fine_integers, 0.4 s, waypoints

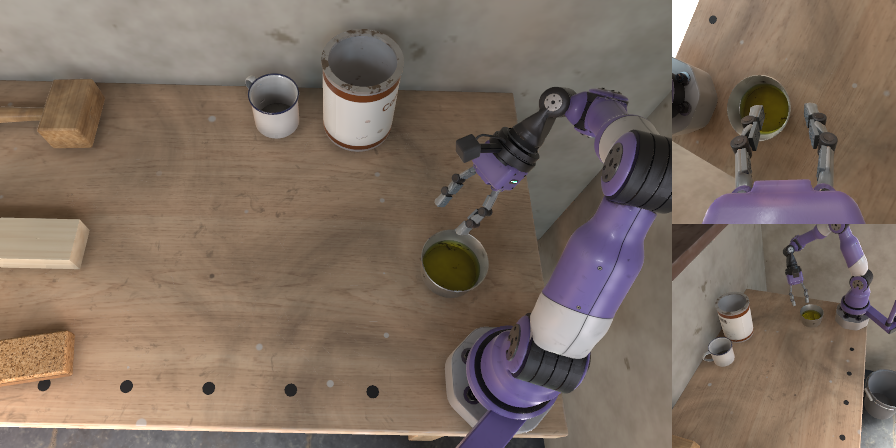R 205 -114 107, 9 61 -79, 95 -30 -12, 44. Camera 80 266 799, 30 -31 -90, -69 -72 2
20484,-11423,10711,-21273,-14900,-6105,4448

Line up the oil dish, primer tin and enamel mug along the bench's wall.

21040,-10136,4726,-21284,-14893,-6099,4448
